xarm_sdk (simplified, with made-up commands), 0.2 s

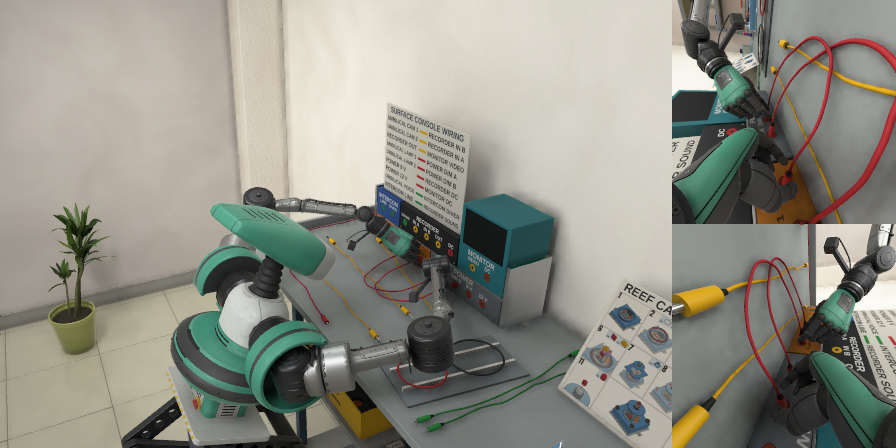R 712 34 38, 70 -1 -71, 0 100 -1, 13, tips 15 27 124, 15 67 125, 6 44 73, -10 42 63, -21 39 58. L 712 204 39, 71 1 -71, 0 100 0, 14, tips 15 -26 124, 15 -67 125, 6 -44 72, -10 -40 66, -22 -40 58. Base. Camera -262 -1127 948, 42 80 -43, 89 -46 0
right.set_servo_cartesian([712.2, 34.0, 38.4, -178.9, 44.7, -179.0])
right.set_gripper_position(119)
right.move_thumb(14.8, 27.0, 124.3)
right.move_index(14.8, 67.0, 125.0)
right.move_middle(6.3, 43.8, 73.4)
right.move_ring(-10.2, 41.5, 63.1)
right.move_little(-21.4, 39.2, 57.8)
left.set_servo_cartesian([711.7, 203.9, 39.0, 179.8, 45.0, -179.9])
left.set_gripper_position(123)
left.move_thumb(14.9, -26.5, 124.1)
left.move_index(15.1, -67.0, 124.8)
left.move_middle(6.4, -43.8, 71.9)
left.move_ring(-9.5, -39.9, 65.7)
left.move_little(-21.8, -40.5, 57.8)
base.move(0.0, 0.0, 0.0)

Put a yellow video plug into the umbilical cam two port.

right.set_servo_cartesian([698.3, 34.8, 59.8, -178.9, 44.7, -180.0])
right.set_gripper_position(114)
right.move_thumb(15.1, 27.2, 124.3)
right.move_index(14.8, 66.0, 125.0)
right.move_middle(6.0, 43.7, 73.9)
right.move_ring(-10.2, 41.6, 64.4)
right.move_little(-21.4, 39.5, 59.1)
left.set_servo_cartesian([698.7, 204.5, 58.4, 179.8, 45.0, -178.9])
left.set_gripper_position(122)
left.move_thumb(15.1, -27.1, 124.2)
left.move_index(15.5, -67.6, 124.9)
left.move_middle(6.4, -43.9, 73.9)
left.move_ring(-9.6, -40.3, 65.9)
left.move_little(-20.7, -39.5, 59.3)
base.move(-0.6, 0.0, 0.0)
